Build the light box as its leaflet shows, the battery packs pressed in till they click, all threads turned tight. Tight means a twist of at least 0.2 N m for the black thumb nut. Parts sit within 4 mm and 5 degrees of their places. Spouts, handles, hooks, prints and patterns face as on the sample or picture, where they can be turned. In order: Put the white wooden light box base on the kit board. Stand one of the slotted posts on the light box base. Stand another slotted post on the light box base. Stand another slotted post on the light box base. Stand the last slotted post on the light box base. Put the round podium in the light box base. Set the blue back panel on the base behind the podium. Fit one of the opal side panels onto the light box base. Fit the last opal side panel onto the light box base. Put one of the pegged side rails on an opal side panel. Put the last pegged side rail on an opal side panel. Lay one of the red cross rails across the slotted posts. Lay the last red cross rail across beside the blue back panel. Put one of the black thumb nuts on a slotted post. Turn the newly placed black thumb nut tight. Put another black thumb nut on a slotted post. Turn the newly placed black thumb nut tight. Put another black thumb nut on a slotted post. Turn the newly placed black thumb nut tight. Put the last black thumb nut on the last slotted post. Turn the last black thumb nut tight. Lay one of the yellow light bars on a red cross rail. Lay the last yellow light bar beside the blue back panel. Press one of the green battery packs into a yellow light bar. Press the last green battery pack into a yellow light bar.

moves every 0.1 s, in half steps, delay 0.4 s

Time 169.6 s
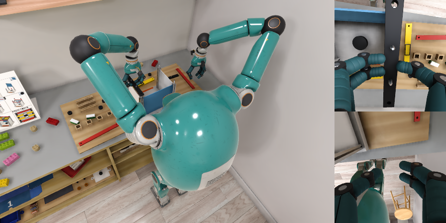C553 R558688457500600500589500545031t500475645i512523647m488523647e624599441 L471688432502599487417494444016t500518629i512485630m488485629e443597378

Lm500515493
hold
hold
hold
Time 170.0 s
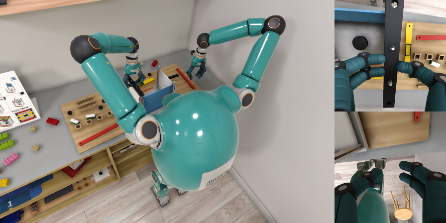C553 R558688457500600500589500545031t500475645i512523647m488523647e624599441 L471688432502599487417494444016t500518629i512485630m488485629e443598378

L500492500
L500488500
L500490500
hold
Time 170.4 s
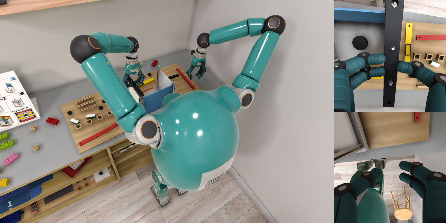C553 R558688457500600500589500545031t500475645i512523647m488523647e624599441 L471688432502599488417494444016t500518629i512485630m488485630e443597378

hold
hold
L500502500499500502500
L499504502501500505500
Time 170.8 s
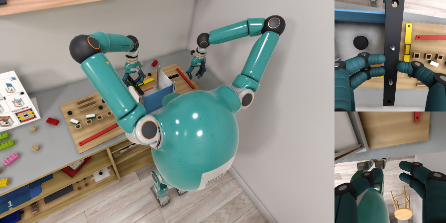C553 R558688457500600500589500545031t500475645i512523647m488523647e624599441 L471686432502599488417494444016t500518629i512485630m488485630e443597377

L499508502503500507500
L500510500
L500512500
L500512500
L498512499
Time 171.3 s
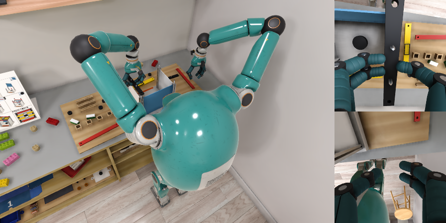C553 R558688457500600500589500545031t500475645i512523647m488523647e624599441 L471686432500599488417493444016t500518629i512485630m488485630e444597378

L498512499
L501512498
L501512498
L500512500
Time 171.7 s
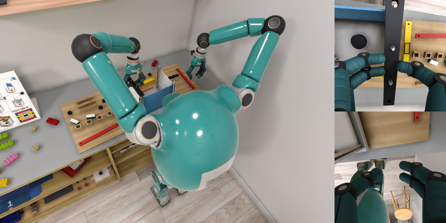C553 R558688457500600500589500545031t500475645i512523647m488523647e624599441 L471689432498599489417492444016t500518629i512485630m488485630e445597379

L500510500
L500510500
L498512499
L498512499
